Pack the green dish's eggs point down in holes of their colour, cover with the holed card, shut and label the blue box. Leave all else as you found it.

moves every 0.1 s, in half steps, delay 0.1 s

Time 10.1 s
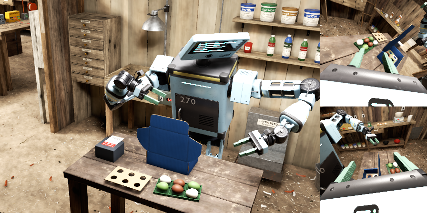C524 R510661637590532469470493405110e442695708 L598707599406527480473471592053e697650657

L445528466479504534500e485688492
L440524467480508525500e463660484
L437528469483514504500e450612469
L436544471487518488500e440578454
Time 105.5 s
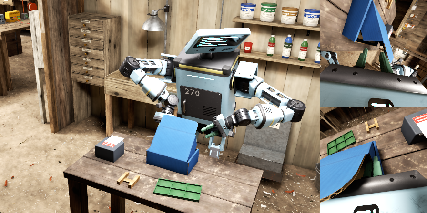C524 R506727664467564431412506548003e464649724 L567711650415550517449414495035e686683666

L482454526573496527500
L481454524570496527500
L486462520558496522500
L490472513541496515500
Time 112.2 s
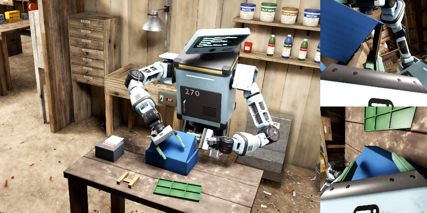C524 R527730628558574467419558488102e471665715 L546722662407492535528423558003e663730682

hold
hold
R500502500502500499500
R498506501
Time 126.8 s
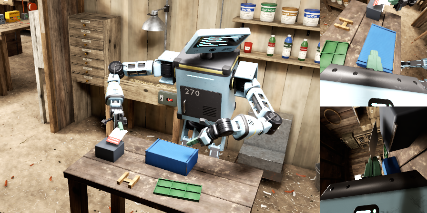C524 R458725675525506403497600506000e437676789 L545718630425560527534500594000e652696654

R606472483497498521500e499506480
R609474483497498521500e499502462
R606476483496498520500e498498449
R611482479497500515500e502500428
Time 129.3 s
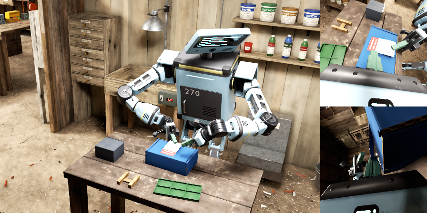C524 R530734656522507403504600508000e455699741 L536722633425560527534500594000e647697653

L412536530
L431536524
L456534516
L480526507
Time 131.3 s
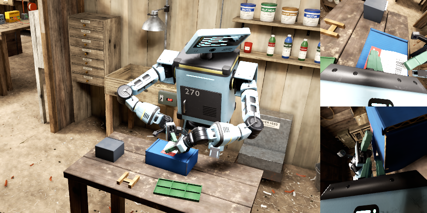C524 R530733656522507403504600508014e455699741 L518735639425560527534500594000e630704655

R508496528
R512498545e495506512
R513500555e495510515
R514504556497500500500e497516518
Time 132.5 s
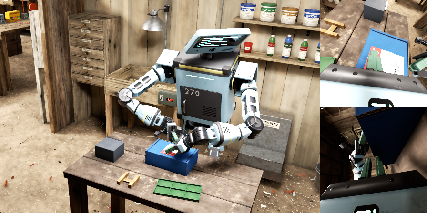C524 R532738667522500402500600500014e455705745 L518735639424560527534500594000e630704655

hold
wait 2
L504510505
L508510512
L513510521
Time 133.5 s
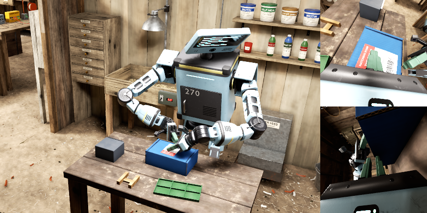C524 R532738667522500402500600500014e455705746 L521735645424560527534500594000e635705656

L516510531
L517510533
L517508533
L519508531
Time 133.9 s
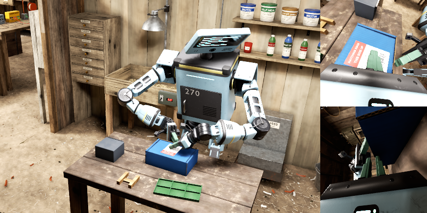C524 R532738667522500402500600500014e455705746 L524735651424560527534501594000e640706656

L517508530
L514508525
L508508519
L505508509
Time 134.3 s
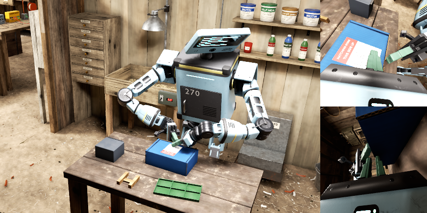C524 R532738667522500402500600500014e455705745 L527736657424560527534501594000e644707657

hold
hold
R504500507 L504498499
R506498516500500500537 L507486499
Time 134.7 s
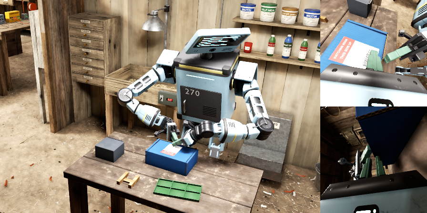C524 R532738667522500402500600500014e455705746 L528736658425560527534500594000e645707657

R498486528e489490512 L515464495500500500500
R486470539e475478524 L526448496500500500540
R466450547e458462543 L547442497500500500540
R451436550e448450563 L567444498500500500540
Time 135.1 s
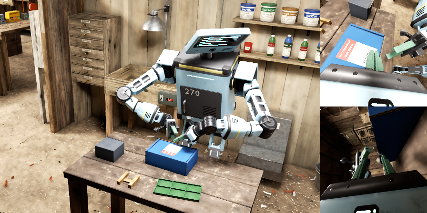C524 R531733674522500402500600500050e453703748 L532727658425560527534500594009e648703656

R444426548e447438574 L580444495500500500534
R447430545 L581450497
R459446535 L564462498
R473466521 L540478500
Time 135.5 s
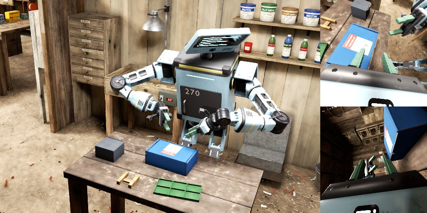C524 R519718684522500402500600500051e442691763 L549716657425560526533501594050e663696657

R487484509 L518490500
hold
hold
hold
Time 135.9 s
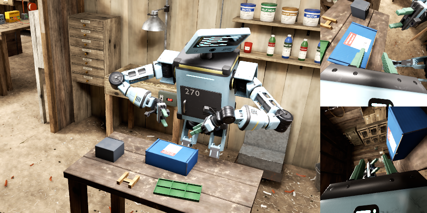C524 R517715686522500402500600500051e440687770 L552714657425560527534500594050e668694659

hold
hold
hold
hold
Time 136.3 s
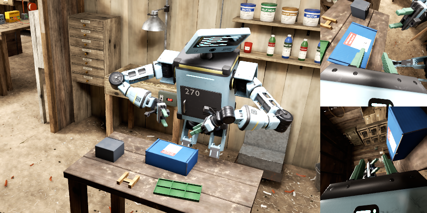C524 R517715686522500402500600500051e440687770 L552714657425560527534500594050e668694659

hold
hold
hold
hold
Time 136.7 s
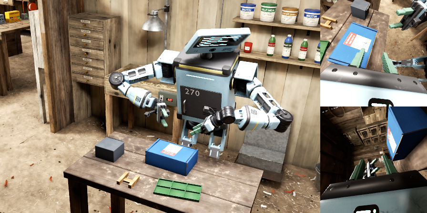C524 R517715686522500402500600500051e440688770 L552714657425560527534500594050e668694659

done
